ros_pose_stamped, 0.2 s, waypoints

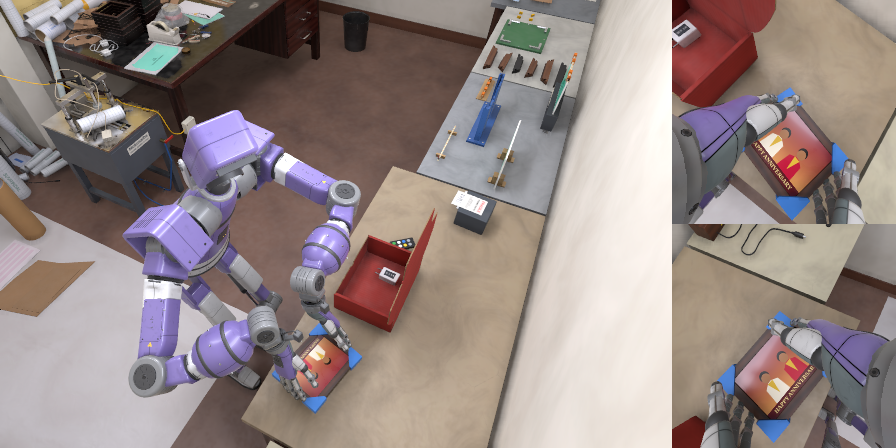R 471 -219 118, 33 64 -70, 15 -77 -63, 41, tips 68 88 86, 34 140 101, 6 149 107, -22 140 103. L 481 -184 118, 3 -71 -70, -47 -63 62, 41, tips 68 -88 87, 34 -140 101, 5 -148 108, -22 -140 103. Base. Camera 738 -617 1269, -28 57 -77, 90 44 1
right_pose: {position: {x: 0.4715, y: -0.2188, z: 0.1177}, orientation: {x: -0.921, y: -0.014, z: -0.184, w: 0.342}}
right_gripper: {position: 0.0414}
right_thumb: {thumb_x: 0.0682, thumb_y: 0.0880, thumb_z: 0.0863}
right_index: {index_x: 0.0337, index_y: 0.1400, index_z: 0.1005}
right_middle: {middle_x: 0.0057, middle_y: 0.1487, middle_z: 0.1073}
right_ring: {ring_x: -0.0217, ring_y: 0.1397, ring_z: 0.1027}
left_pose: {position: {x: 0.4808, y: -0.1841, z: 0.1178}, orientation: {x: 0.897, y: -0.215, z: 0.107, w: 0.372}}
left_gripper: {position: 0.0412}
left_thumb: {thumb_x: 0.0683, thumb_y: -0.0878, thumb_z: 0.0868}
left_index: {index_x: 0.0335, index_y: -0.1398, index_z: 0.1006}
left_middle: {middle_x: 0.0053, middle_y: -0.1483, middle_z: 0.1077}
left_ring: {ring_x: -0.0220, ring_y: -0.1398, ring_z: 0.1030}
base: {forward: 0.0000, left: 0.0000, turn_left: 0.000}

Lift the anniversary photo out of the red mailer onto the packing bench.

right_pose: {position: {x: 0.4720, y: -0.2066, z: 0.0808}, orientation: {x: -0.911, y: -0.018, z: -0.189, w: 0.365}}
right_gripper: {position: 0.0264}
right_thumb: {thumb_x: 0.0684, thumb_y: 0.0878, thumb_z: 0.0864}
right_index: {index_x: 0.0339, index_y: 0.1404, index_z: 0.1001}
right_middle: {middle_x: 0.0078, middle_y: 0.1303, middle_z: 0.1212}
right_ring: {ring_x: -0.0202, ring_y: 0.1305, ring_z: 0.1105}
left_pose: {position: {x: 0.4752, y: -0.1942, z: 0.0832}, orientation: {x: 0.886, y: -0.219, z: 0.107, w: 0.394}}
left_gripper: {position: 0.0262}
left_thumb: {thumb_x: 0.0685, thumb_y: -0.0875, thumb_z: 0.0870}
left_index: {index_x: 0.0334, index_y: -0.1402, index_z: 0.1001}
left_middle: {middle_x: 0.0076, middle_y: -0.1341, middle_z: 0.1192}
left_ring: {ring_x: -0.0197, ring_y: -0.1294, ring_z: 0.1113}
base: {forward: 0.0001, left: -0.0003, turn_left: 0.000}
